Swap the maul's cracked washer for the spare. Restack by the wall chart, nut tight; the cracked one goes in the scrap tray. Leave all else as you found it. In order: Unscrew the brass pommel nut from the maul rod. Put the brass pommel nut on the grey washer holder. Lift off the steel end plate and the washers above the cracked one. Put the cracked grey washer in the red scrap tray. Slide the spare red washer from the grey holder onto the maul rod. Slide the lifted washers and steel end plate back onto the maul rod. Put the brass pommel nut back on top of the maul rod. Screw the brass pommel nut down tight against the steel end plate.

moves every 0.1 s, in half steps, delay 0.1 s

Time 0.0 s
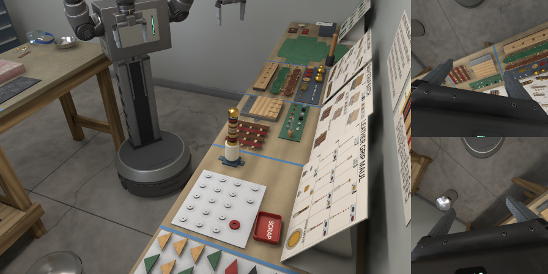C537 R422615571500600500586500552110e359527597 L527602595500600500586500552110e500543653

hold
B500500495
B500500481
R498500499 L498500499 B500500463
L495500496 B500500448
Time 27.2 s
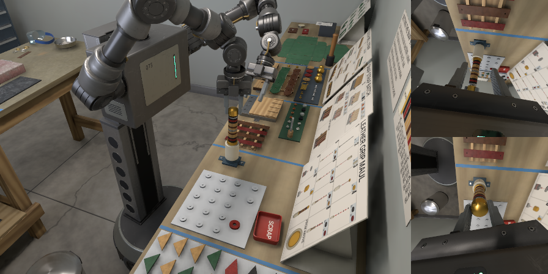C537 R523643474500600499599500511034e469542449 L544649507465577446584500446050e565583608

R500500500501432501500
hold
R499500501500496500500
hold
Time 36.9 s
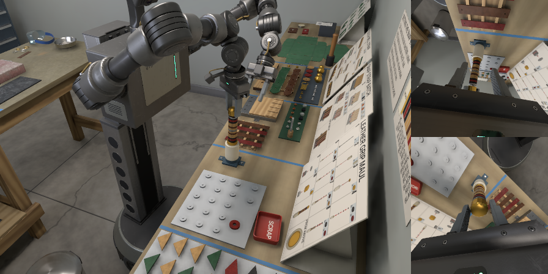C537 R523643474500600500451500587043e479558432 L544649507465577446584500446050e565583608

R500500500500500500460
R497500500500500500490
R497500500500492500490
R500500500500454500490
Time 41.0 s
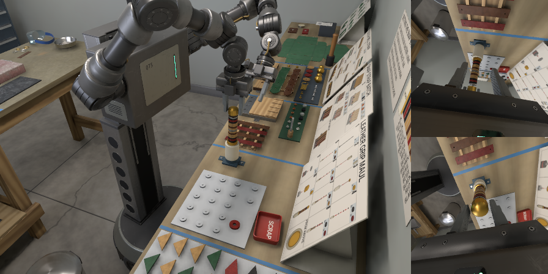C537 R523642474500600500579500439044e472546442 L544649507465577446584500446050e565583608

R499500501500614500500
R500500500500614500500
R500500497500612500500e508516486
R499500499500614500500
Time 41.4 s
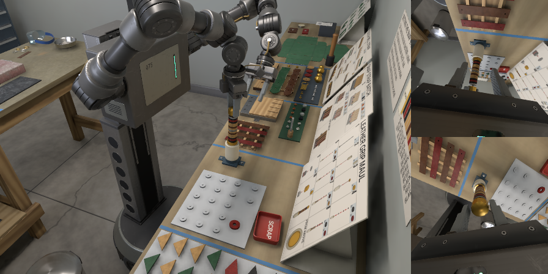C537 R523642474500600500507500400044e474549438 L544649507465577446584500446050e565583608

R499500501500614500500
R499500501500612500500
R500500500500612500500e511516488
R501500499500612500500
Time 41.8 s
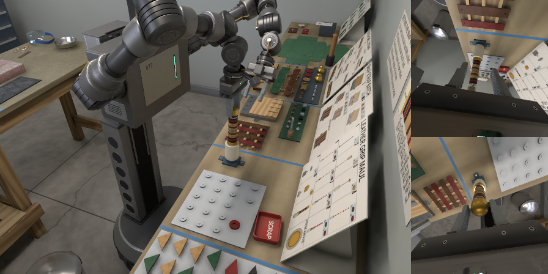C537 R523642474500600500431500428044e476553435 L544649507465577446584500446050e565583608

R500500500500612500500
R499500501500614500500e510516490
R500500500500614500500
R499500499500612500500
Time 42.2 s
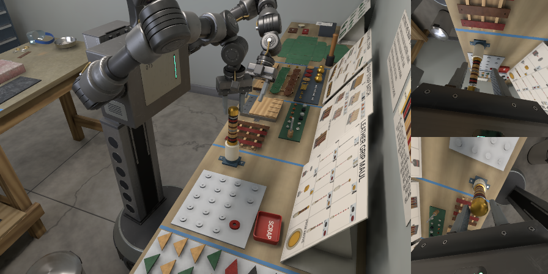C537 R523642474501600500400501502044e478557432 L544649507465577446584500446050e565583608

R500500500501614501500e507514493
R500500500501612501500e499498501
R500500500500606500500
R497500500500568500500
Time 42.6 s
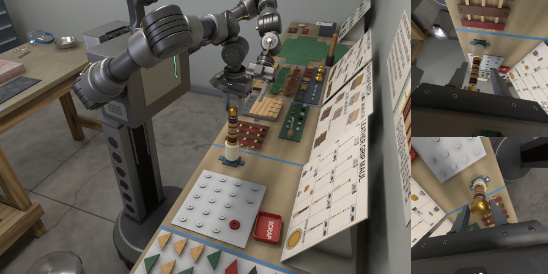C537 R523642474500600500434500576044e479559431 L544649507465577446584500446050e565583608

R499500499500526500500
R500500500
R500500500500500500460
R500500500500498500460
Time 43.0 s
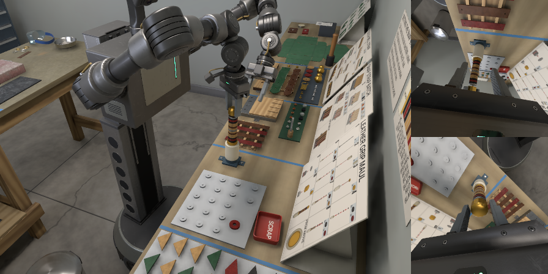C537 R523642474500600500452500587044e479559431 L544649507465577446584500446050e565583608

R500500500500498500460
R500500500500500500490
R500500500500492500490
R500500500500454500490e493488507
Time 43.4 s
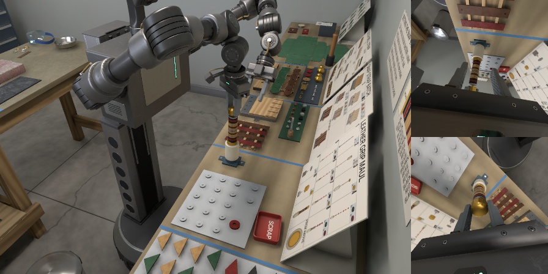C537 R523642474500600500451500587034e479559431 L544649507465577446584500446050e565583608

R499500501500414500500
R499500501500394500500
R500500500500390500500e489480512
R500500500500388500500
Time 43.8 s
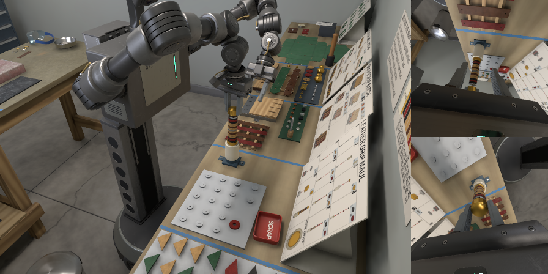C537 R523642474500600500409500542034e477555433 L544649507465577446584500446050e565583608

R499500499500388500500
R499500499500388500500
R500500500500388500500e488480516
R500500500500390500500
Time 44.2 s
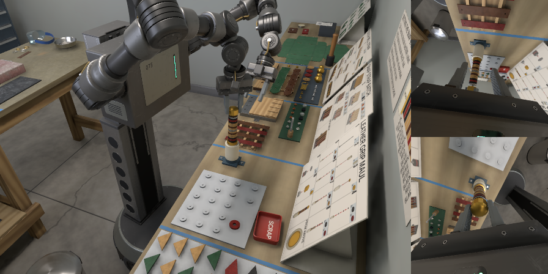C537 R523642474500600500407500462034e475552436 L544649507465577446584500446050e565583608

R500500500500390500500
R500500500500388500500e489480517
R500500500500388500500
R499500501500390500500
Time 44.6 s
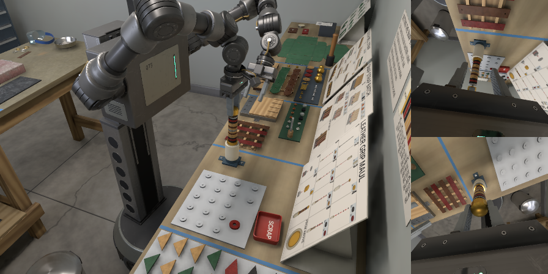C537 R523642474500600500465500406034e473548440 L544649507465577446584500446050e565583608

R499500501501398499500
R499496499500434500500
R499492499
R500492500
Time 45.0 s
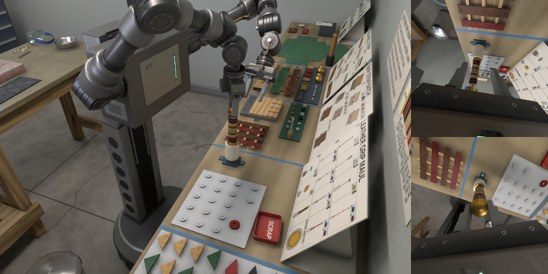C537 R523642474500600500523500403034e472546442 L544649507465577446584500446050e565583608

R500494500501500499500
hold
R500498500500500500500
hold
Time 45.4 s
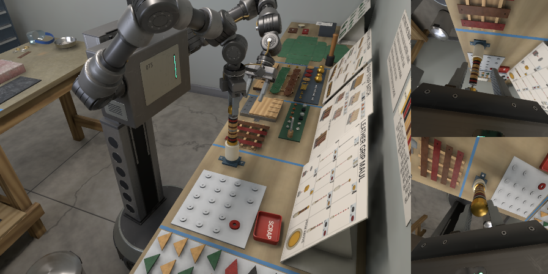C537 R523641474500600500523500403034e471546442 L544649507465577446584500446050e565583608

R500496500 L499500499
R499482499500504500500e487488504 L491504492506498497500
R497468489500508500500e479482502 L483508480513498493500
R489472456500514500500e471486478 L471514464520496488500
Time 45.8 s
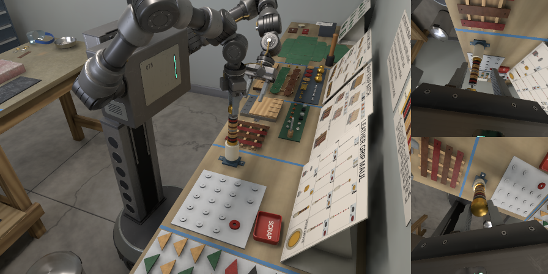C537 R523639474500600500521500402034e469544442 L543649506467578448585500447050e565580603

R482490424500518500500e469494451 L464518451527494484500
R477516408500520500500e476506438 L459520444531492483500
R479538410500522500500e485518438 L458520443531492483500
R483558422500522500500e496530441 L459522447531492483500
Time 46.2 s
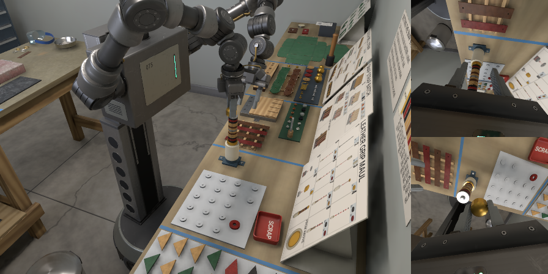C537 R519639459500600500508500400034e464545430 L535653496478590463587501451050e564568575

R485568435500522500500e506536445 L461520451531492482500
R485578441500522500500e512544445 L465514450529492484500
R486580442500522500500e514562436 L468510450527490487500
R486582442500522500500e513578426 L474506450525488488500
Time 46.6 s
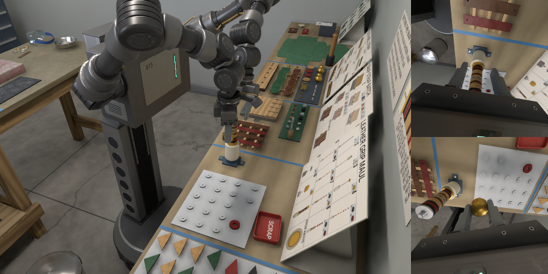C537 R516654445500600500492500400034e467555418 L527657485491598483590500457050e553560546

R486580442499520499500e509578431 L481504454521488490500
R486582445499520499500e506574439 L485500461517490491500
R489582448500520500500e503580442 L490500473514492494500
R489586456500522500500e505582452 L494500486508494497500
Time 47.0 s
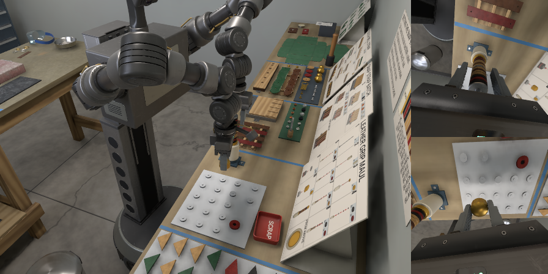C537 R514672432500600500476500403034e468572403 L523658475499600498593500464050e542559529

R492586468500520500500e506582462
R497574483499516499500e508578469
R499558496499512499500
R499542501
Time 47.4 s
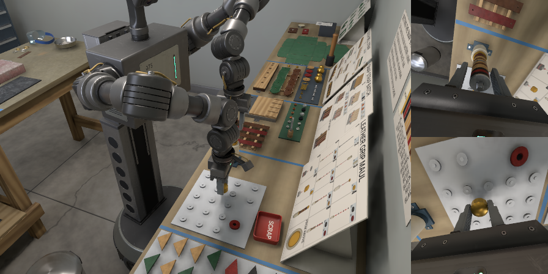C537 R512689426500600500463500407034e469588397 L523658474500600500594500466050e541559528

R499530501500502500500
R501516501
R501508501
hold
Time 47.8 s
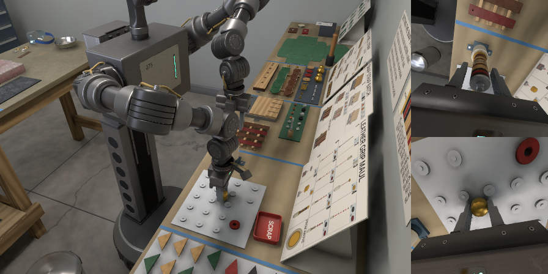C537 R512696426500600500462500408034e471591397 L523658474500600500594500466050e541559528

hold
R500500500500500500512 L500500500500500500460
L500500500500500500460
L500500500500500500460
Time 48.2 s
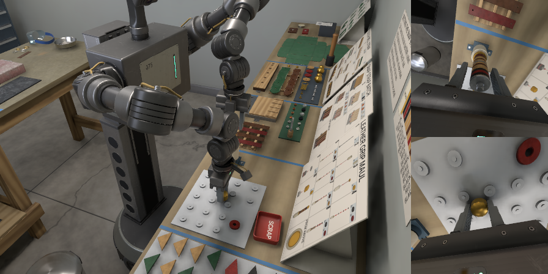C537 R512696426500600500462500408044e471591397 L523658474500600500594500466050e541559528

L499498501500500500460
L499498501500500500467
L500500500
R499488501 L500490500
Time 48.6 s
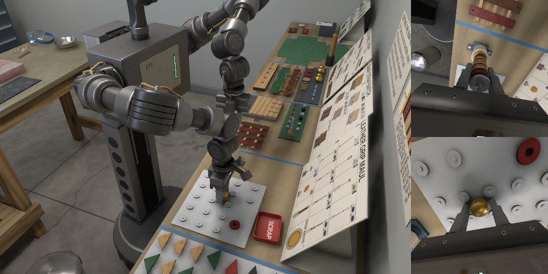C537 R512696426500600500462500408046e471591397 L523658474500600500594500466033e541559528

R499470501 L500474500
R500454500500508500500 L499456501
R499446501500522500500 L499442501
R500446506500532500504 L499436501e476462524
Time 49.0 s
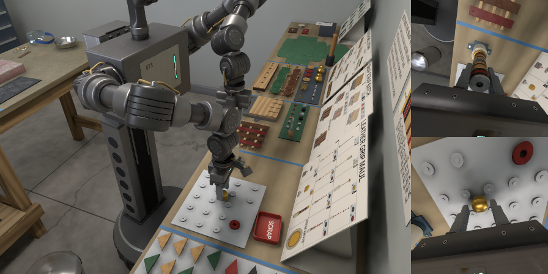C537 R512689426500600500458500409046e468586397 L523651474500600500594500466033e539554531

R503450511500536500500 L500434500e474460524
R507456521500536500500 L509442514
R512462537499536501500 L525458538
R515468545499536501500 L539476563
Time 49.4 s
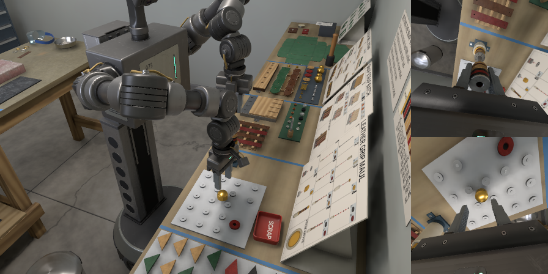C537 R513678429501600500436501424050e468581399 L524638476500600500594500466033e536547538

R518470551501536501500e522480529 L551492580
R516470549501536501500 L557500585
R515470548500536500500 L555500584e528496586
R515470548500538500500 L551498583e521496585
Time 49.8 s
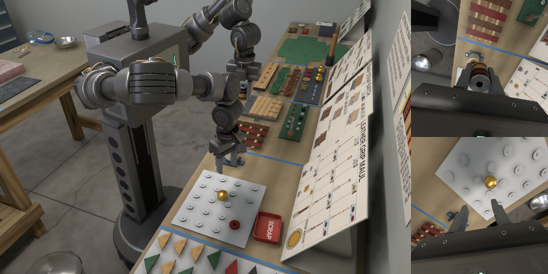C537 R517672440500600500417500443050e473577405 L535637493500600500594500466033e544546556

R515470548500538500500 L549498581e518500582
R516470546500536500500 L544500570e515502568
R518470548500536500500 L533500552
R515470548500536500500 L520500531
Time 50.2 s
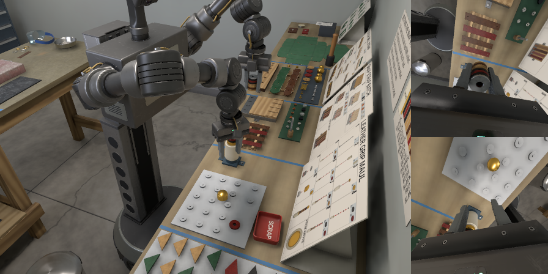C537 R520665450500600500405500468050e477574412 L545637509500600500594500466033e547547571

R513472544500534500500
R511474538500530500500 L500498500
R509482528500522500500 L499498499
R506488520500514500500
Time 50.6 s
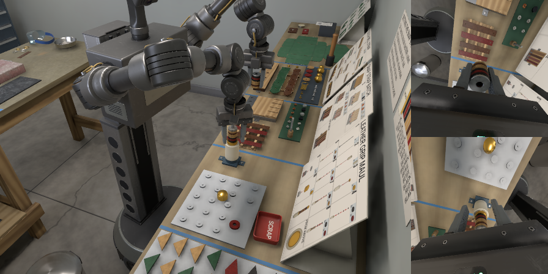C537 R523660459500600500400500492050e481572419 L546637511500600500594500466033e547547572

hold
hold
hold
R499502516
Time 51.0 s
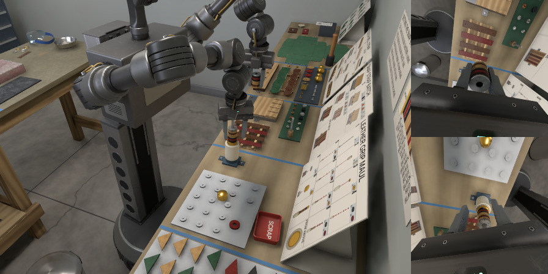C537 R524659461500600500400500496050e481571420 L547637511500600500594500466033e547547572

R499502533
R498502545
R498502548
R498502545
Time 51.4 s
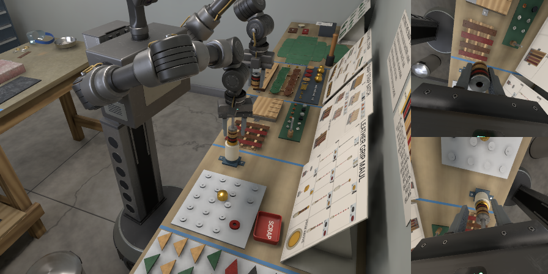C537 R523659468500600500400500496050e484572425 L547637511500600500594500466033e547547572

R498502540
R498502523
hold
R500500500
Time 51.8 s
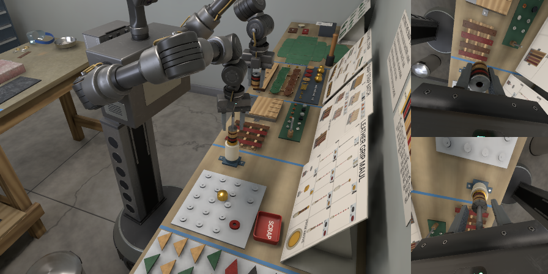C537 R523660474500600499400500496050e487572428 L546637511500600500594500466033e547547572

R500500500501500499460
R500500500500500500460
R500498500500500500460e497494503
R500498500500500500467e497494503
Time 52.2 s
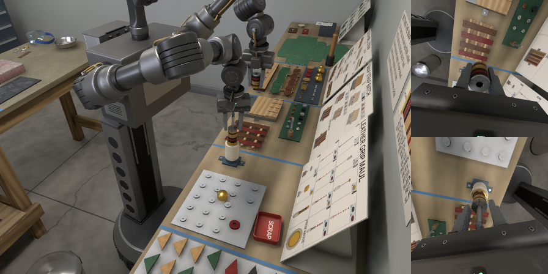C537 R523660474500600500400500496032e486572428 L546637511500600500594500466033e547547572

R500496500500502500500e497496500
R500482500500508500500e494488500
R500464500500514500500e487476502
R500446500500522500500e476452510
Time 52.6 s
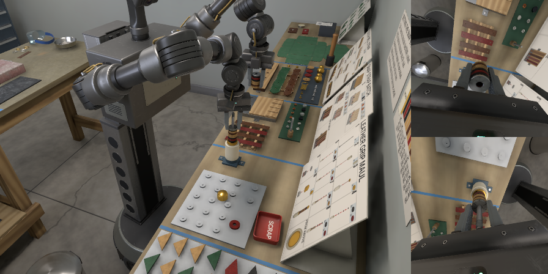C537 R523657474500600500400500500032e485569429 L547637511500600500594500466033e547547572

R499434501500526500500e469444515
R499426501500528500500e471450513
R500430494500530500500e468452513
R508446469500532500500e465456505
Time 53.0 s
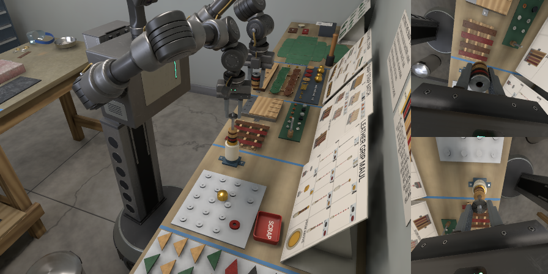C537 R523643474500600500402500519032e478558432 L546637511500600500594500466033e547547572

R516468440501532501500e473476488
R523492419501530501500
R525514408500530500500
R524534409499532499500
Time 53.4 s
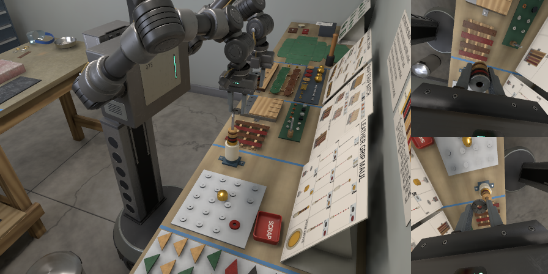C537 R527638461500600501409500541032e474556426 L546636511500600500594500466033e547547572

R521544418499534499500
R521552423499534499500
R523556422500534500500
R521560420500532500500
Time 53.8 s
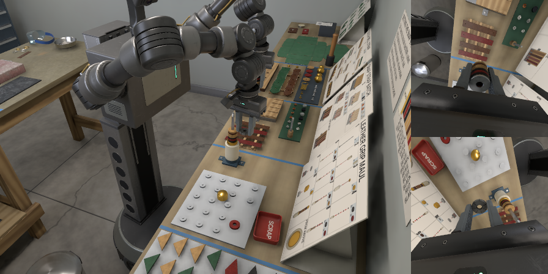C537 R532647444500600500422500562032e476565418 L546637511500600500594500466033e547547572

R521562420499532499500
R521562420499532499500
R521562420500534500500
R521560423499534499500e512546484
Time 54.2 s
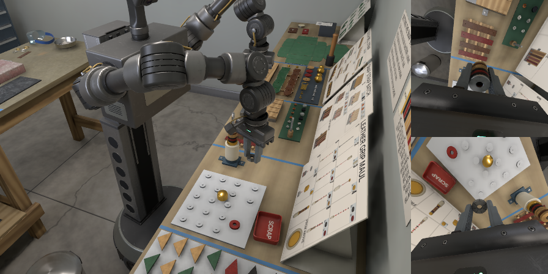C537 R536661426500600501439499579032e478576411 L546637511500600500594500466033e547547572

R523560422499532499500e514552486
R523560422499532499500
R520560422500532500500
R520558425500530500500
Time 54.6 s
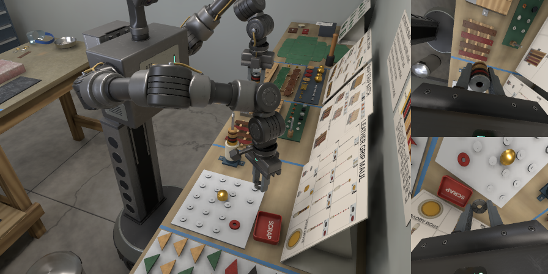C537 R541674410500600501460499592032e481588409 L546637511500600500594500466033e547547572

R520554430499530499500
R516542446497524500500
R511530463497516500500
R507514481499508499500
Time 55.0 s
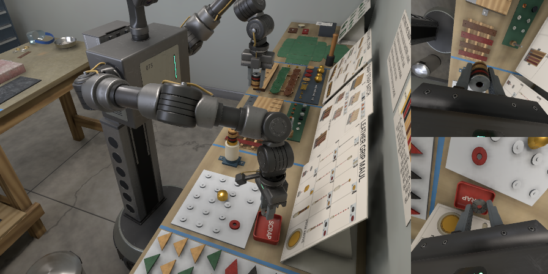C537 R544684396499600500479500598032e486599411 L546637511500600500594500466033e547547572

R503504494
hold
hold
hold
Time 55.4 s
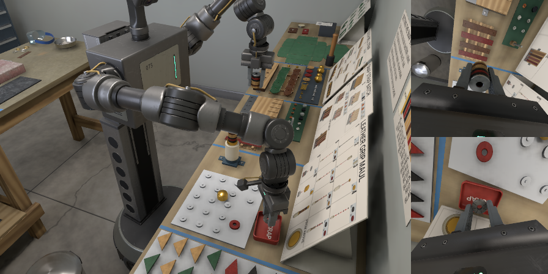C537 R545685394500600500481500598032e486600411 L546637511500600500594500466033e547547572

hold
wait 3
R501514501500504500500
R503528500500506500500
R503538500500508500500
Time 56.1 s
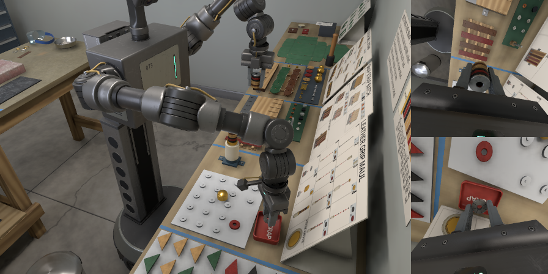C537 R545687395500600500483500598032e487602411 L546637511500600500594500466033e547547572

R501540499500508500500
R501534499
R500526500
R500516500
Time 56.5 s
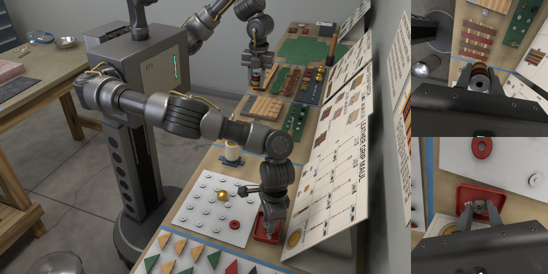C537 R546695394500600500487500599032e488607412 L546637511500600500594500466033e547547572

R500508500500500500512
hold
hold
hold
